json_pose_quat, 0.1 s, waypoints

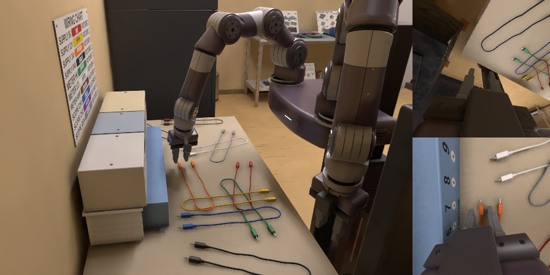R 465 -102 844, 7 -30 -95, -97 -23 0, 29. L 201 446 956, -11 -17 -98, 41 -90 12, 32. Base. Camera 551 933 1415, -15 -89 -43, -99 16 1
{"right": {"position": [0.465, -0.102, 0.844], "rotation": [0.097, 0.775, -0.613, 0.122], "gripper": 0.029}, "left": {"position": [0.201, 0.446, 0.956], "rotation": [0.075, 0.973, 0.205, -0.070], "gripper": 0.032}, "base": [0.000, 0.000, 0.000]}

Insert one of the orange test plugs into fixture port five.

{"right": {"position": [0.466, -0.102, 0.824]}, "left": {"position": [0.202, 0.446, 0.955], "rotation": [0.077, 0.974, 0.201, -0.067]}}
